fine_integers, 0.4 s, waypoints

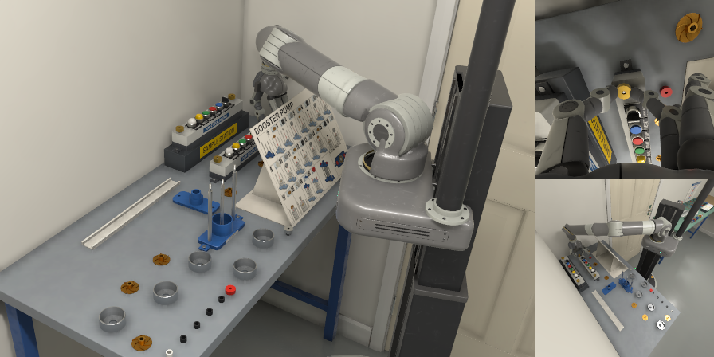R 455 -616 937, 2 -1 -100, -85 53 -2, 17, tips 0 -23 175, 30 105 172, 0 18 177, -30 96 176. Base. Camera 138 1292 1903, 13 -84 -53, -98 -19 6
45508,-61595,93693,-15173,27408,-304,1744,0,-2275,17504,3034,10474,17238,0,1799,17750,-3034,9612,17577,0,0,0

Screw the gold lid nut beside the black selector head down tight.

45457,-61541,93580,-15071,27474,-247,2123,0,-2547,17528,3034,10380,17235,0,2043,17787,-3034,9865,17490,1,0,3
